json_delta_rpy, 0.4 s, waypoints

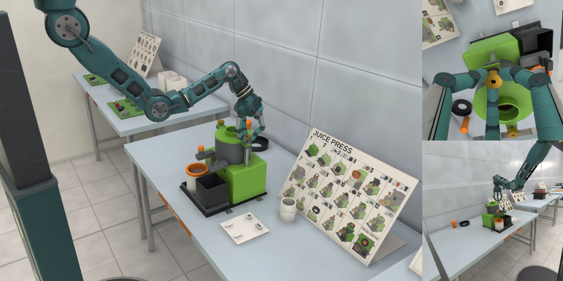R 569 -191 274, 0 0 -100, -56 83 1, 20, tips 0 -17 151, 16 9 151, -16 9 151. Base. Camera -247 -998 860, 55 69 -46, 77 -64 -2

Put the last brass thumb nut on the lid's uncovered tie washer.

{"arm": {"position": {"x": -0.1, "y": 0.0, "z": -6.6}, "grip": 0.03, "thumb": {"thumb_x": 0.0, "thumb_y": 13.9, "thumb_z": -7.0}, "index": {"index_x": -12.9, "index_y": -14.9, "index_z": -9.0}, "middle": {"middle_x": 13.0, "middle_y": -15.0, "middle_z": -9.7}}, "base": {"forward": -0.2, "left": 0.0, "turn_left": 0.0}}
